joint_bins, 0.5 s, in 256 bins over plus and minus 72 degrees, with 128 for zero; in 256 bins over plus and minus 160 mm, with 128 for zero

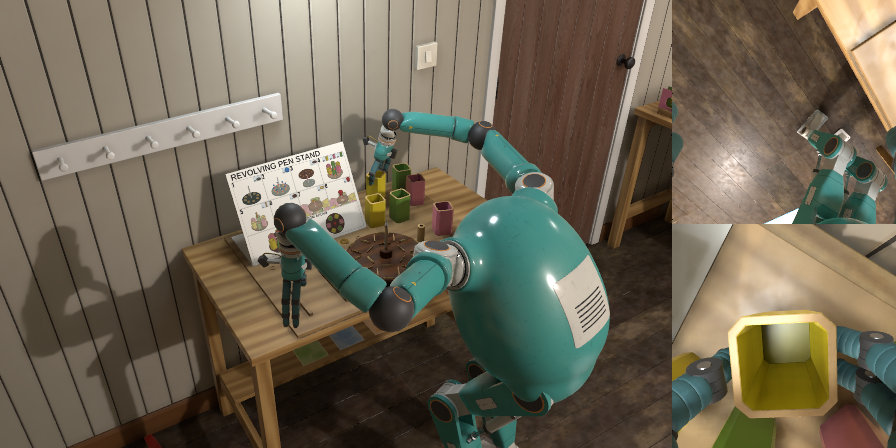R joints 120 58 -69 76 -90 86 -64, 668 -166 904, 23 9 -97, 32 -95 -1, 53, tips 0 -35 145, 12 35 147, -12 35 147. L joints 116 141 -66 108 -65 110 -53, 262 548 1009, 0 0 -100, 61 -79 0, 126, tips 0 75 145, 12 -74 147, -12 -74 147. Torso joints 331. Base. Camera -673 1273 1998, 61 -57 -55, -69 -72 -3

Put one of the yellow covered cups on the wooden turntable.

144 131 131 130 139 144 126 78 128 128 128 128 128 128 128 128 128 128 128 128 128 128 128 128 255 128 128 128 128 128 128 128 128 128 128 128 128 128
